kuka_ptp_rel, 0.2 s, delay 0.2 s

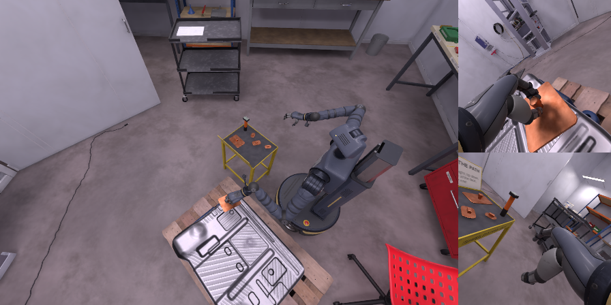R joints 82 87 -97 131 24 -37 69, 503 -302 655, 40 10 -91, 90 15 41, 78, tips 15 0 124, 23 93 126, 6 93 125, -10 40 66, -22 39 60. L joints -1 27 22 120 -11 -86 42, 442 549 586, 17 28 -94, -47 -81 -33, 15, tips 15 -29 124, 24 -59 125, 6 -58 125, -10 -42 56, -22 -41 51. Torso joints 358. Base. Camera 121 878 1902, 38 -40 -84, -75 -66 -2

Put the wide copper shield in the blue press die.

R: PTP_REL {A1 0.03, A2 0.02, A3 0.02, A4 0.00, A5 0.10, A6 0.01, A7 -0.07}
R: GRIP(77.7)
L: PTP_REL {A1 -2.33, A2 -1.39, A3 2.17, A4 -3.45, A5 -1.99, A6 3.43, A7 2.89}
L: GRIP(0.4)
